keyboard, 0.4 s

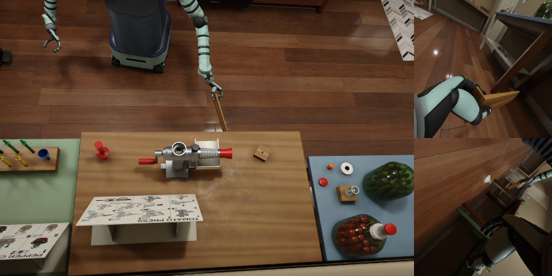R -779 1812 1323, -38 16 -91, 93 7 -37, 56, tips 13 5 105, 17 74 105, 4 74 105. L 272 1767 997, -8 35 -93, -95 -30 -3, 4, tips 11 -30 102, 18 -46 103, 4 -46 98. Base. Camera 2173, 11 92 38, 99 -12 0

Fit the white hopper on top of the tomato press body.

R> x1 L> d60 r71 w1 k2 e2 l15 x4 thumb 1 0 0 index 0 -3 1
